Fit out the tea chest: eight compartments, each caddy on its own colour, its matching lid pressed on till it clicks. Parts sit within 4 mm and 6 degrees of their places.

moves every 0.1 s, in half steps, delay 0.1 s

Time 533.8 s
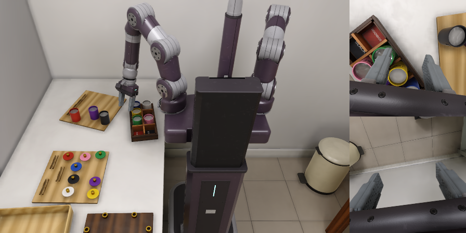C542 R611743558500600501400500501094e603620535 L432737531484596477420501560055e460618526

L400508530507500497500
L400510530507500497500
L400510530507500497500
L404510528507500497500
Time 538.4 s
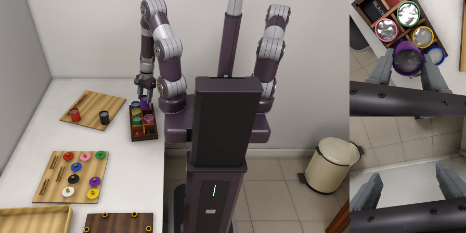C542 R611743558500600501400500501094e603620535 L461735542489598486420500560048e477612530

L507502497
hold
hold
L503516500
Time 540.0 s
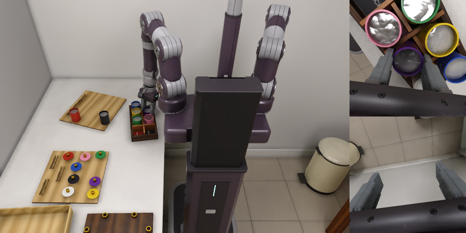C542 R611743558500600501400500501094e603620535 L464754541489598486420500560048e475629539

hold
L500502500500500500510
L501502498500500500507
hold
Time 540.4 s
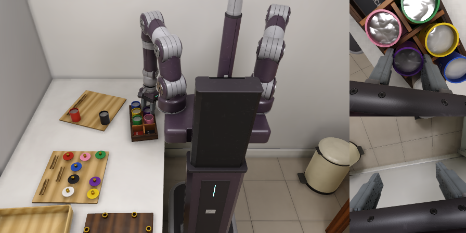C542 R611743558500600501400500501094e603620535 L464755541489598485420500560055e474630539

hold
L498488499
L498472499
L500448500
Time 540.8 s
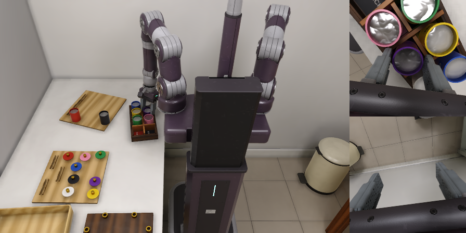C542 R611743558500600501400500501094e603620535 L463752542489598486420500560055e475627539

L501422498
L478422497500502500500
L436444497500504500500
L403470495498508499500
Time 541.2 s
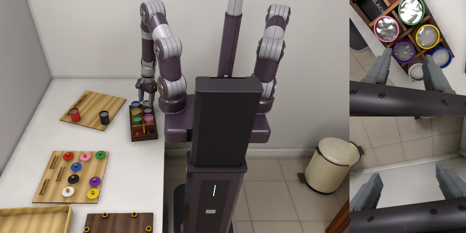C542 R612743558500600501400500501094e603620535 L458738542489598487421500561055e474615532

L389490495498508499500
L383500496500508500500
L383502496500508503500
L383504496500510503500
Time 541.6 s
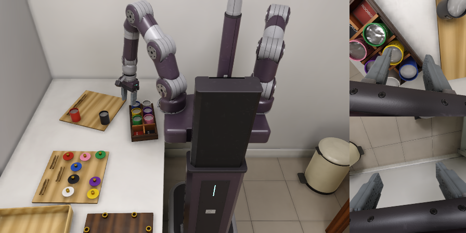C542 R611743558500600501400500501094e603620535 L434737541490599487425501566055e460617529

L384504494499510502500
L381504495499508502500
L381504495500508503500
L384506494500510503503
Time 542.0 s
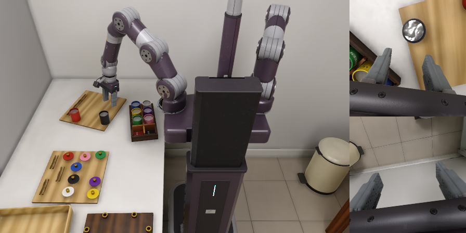C542 R611743558500600501400500501094e603620535 L412738541489599488429501570055e450622527

L384506494500510503500
L386506495500508503500
L384508494499508504500
L391508494499508504500
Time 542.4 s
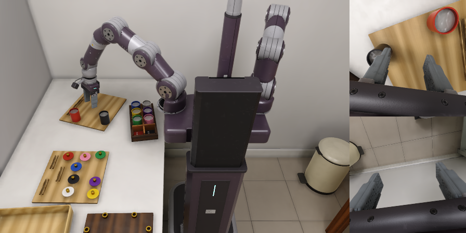C542 R611743558500600501400500501094e603620535 L385740540488599488434501575058e435634525

L403508495500508503500
L425506496
L449502496500504503500
L471500496
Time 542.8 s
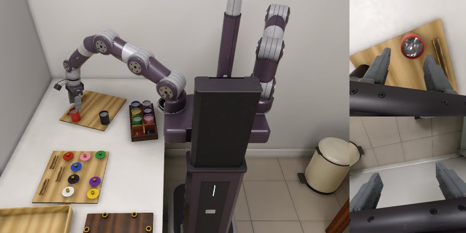C542 R611743558500600501400500501094e603620535 L368742540487599489437500578058e428645524

hold
hold
hold
hold
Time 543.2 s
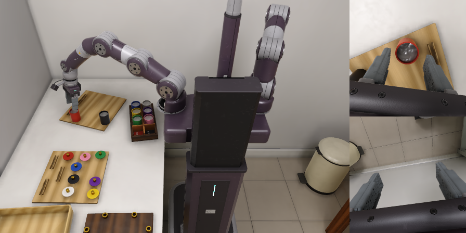C542 R611743558500600501400500501094e603620535 L367742540486598489438500578058e427646524

L500512500
L500528500
L501540498
L501544498
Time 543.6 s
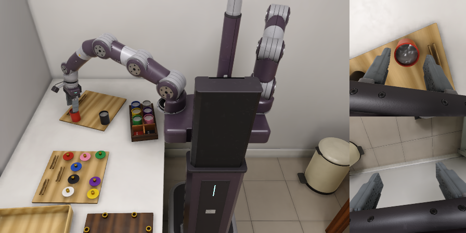C542 R611743558500600501400500501094e603620535 L366747540486598489438500578058e426650524

L504538498
L503524500
L501512498
L501502498
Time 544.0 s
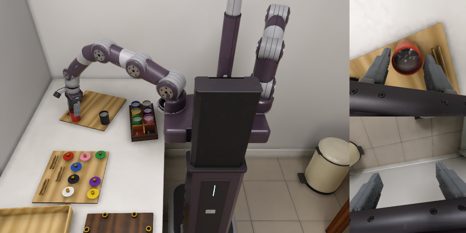C542 R611743558500600501400500501094e603620535 L366753540486598489438500578058e425654525

hold
L503496500500500500486
hold
hold
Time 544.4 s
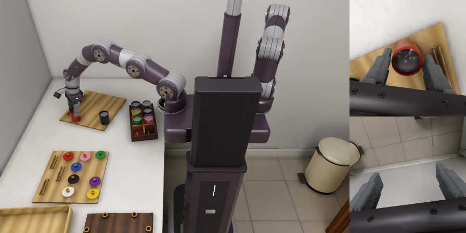C542 R611743558500600501400500501094e603620535 L367754540486598489438500578048e425654525

hold
L501494498
L502480497500498500494
L505460496500496500500
L527442490501488498500
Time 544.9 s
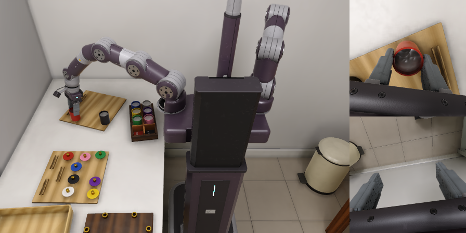C542 R611743558500600501400500501094e603620535 L367750540486598489437500577048e425651524

L550432481501478498500
L576440473501472498500
L596454468501470498500
L609466464501470498500
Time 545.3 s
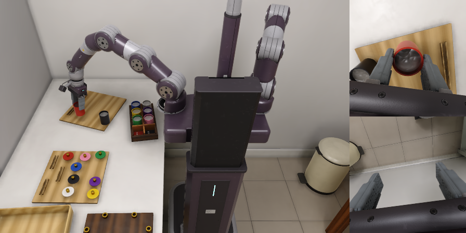C542 R611743558500600501400500501094e603620535 L378739536488599488425499566048e431639522

L610472462500470497500
L613476462500468497500
L611478464500468497500
L613480462500468497500
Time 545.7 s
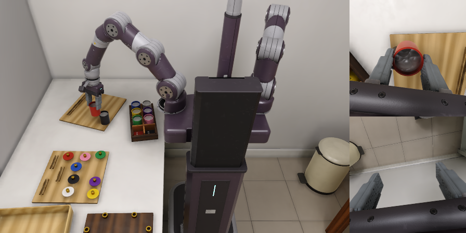C542 R611743558500600501400500501094e603620535 L404733527492599486411499545048e446620518

L611482461500470497500
L613488462500470497500
L615494461498468496500
L613502462497468498500e540478489
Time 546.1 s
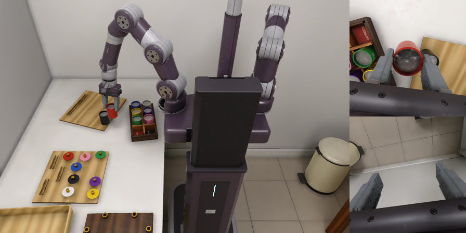C542 R611743558500600501400500501094e603620535 L428731519496599485403499524048e458612514

L607508463498470499500
Re499504494 L599514467498472499500e520492492
L586518472498476499500
L561516479498484499500
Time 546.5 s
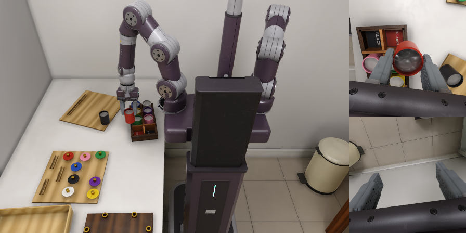C542 R611743558500600501400500501094e603620535 L446733513498599483400499506048e463610513

L540510484500490497500
L520504492500494497500
L507502497
hold
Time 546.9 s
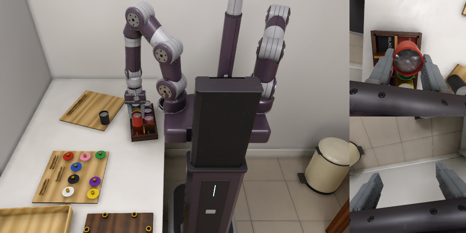C542 R611743558500600501400500501094e603620535 L453735510501598482400500499048e465611513

hold
L498514499
L498532499
L498540499502500501500
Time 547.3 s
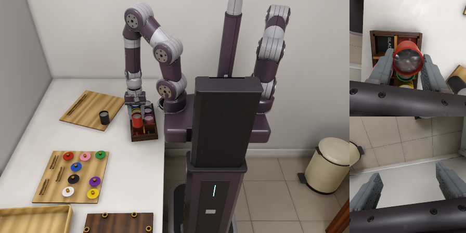C542 R611743558500600501400500501094e603620535 L453739510501598482400501499048e463614514

L500538500
Re502500501 L500532500e508534496
L501528498
L501534498
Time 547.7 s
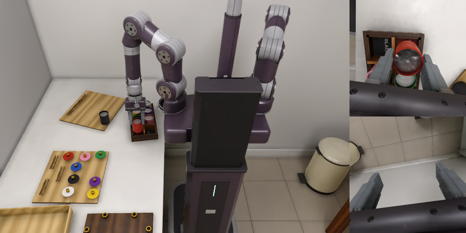C542 R611743558500600501400500501094e603620535 L453747510501598483400500498048e463622514

L500540500
L500536500
L501524498
L501512498
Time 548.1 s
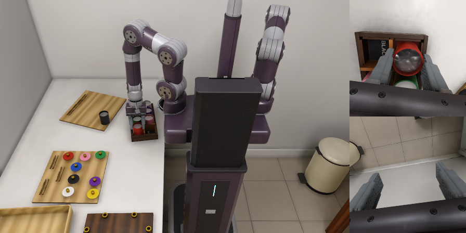C542 R611743558500600501400500501094e603620535 L453754510501598483400500498048e461629515

L501504498
hold
hold
L501504498500500500510
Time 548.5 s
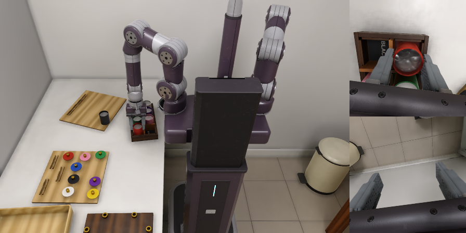C542 R611743558500600501400500501094e603620535 L453754510500598483400500499048e462629515

L501504498500500500507
hold
hold
L500490500
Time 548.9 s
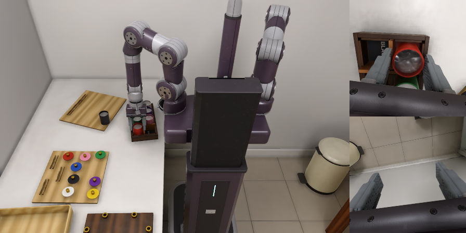C542 R611743558500600501400500501094e603620535 L453755510500598483400500499055e462630515

L500476500
L498456499
L497436500
L479434509496498499500
